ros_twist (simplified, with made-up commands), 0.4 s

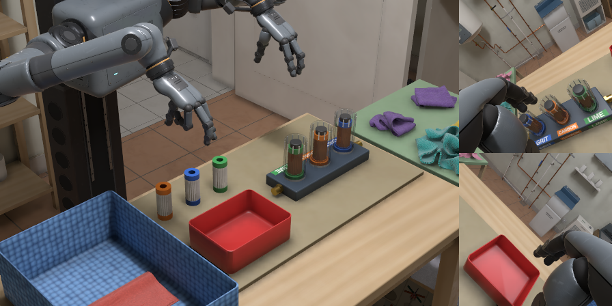R 547 -264 1112, 0 0 -100, 100 0 0, 96, tips 17 -13 122, 29 106 123, 6 107 125, -13 40 67. L 529 113 1117, 0 0 -100, -100 0 0, 96, tips 17 13 122, 29 -106 123, 6 -107 125, -13 -41 67. Base. Camera 1507 -1381 1990, -51 67 -54, 80 60 -1

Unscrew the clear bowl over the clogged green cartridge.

right_twist: {linear: {x: -0.001, y: 0.000, z: 0.000}, angular: {x: 0.00, y: 0.00, z: 0.00}}
right_gripper: {position: 0.096}
right_thumb: {thumb_x: 0.000, thumb_y: 0.000, thumb_z: 0.000}
right_index: {index_x: 0.000, index_y: 0.000, index_z: 0.000}
right_middle: {middle_x: 0.000, middle_y: 0.000, middle_z: 0.000}
right_ring: {ring_x: 0.000, ring_y: 0.000, ring_z: 0.000}
left_twist: {linear: {x: 0.001, y: -0.001, z: 0.001}, angular: {x: 0.00, y: 0.00, z: 0.00}}
left_gripper: {position: 0.096}
left_thumb: {thumb_x: 0.000, thumb_y: 0.000, thumb_z: 0.000}
left_index: {index_x: 0.000, index_y: 0.000, index_z: 0.000}
left_middle: {middle_x: 0.000, middle_y: 0.000, middle_z: 0.000}
left_ring: {ring_x: 0.000, ring_y: 0.000, ring_z: 0.000}
cmd_vel: {linear: {x: 0.077, y: -0.007}, angular: {z: -0.472}}
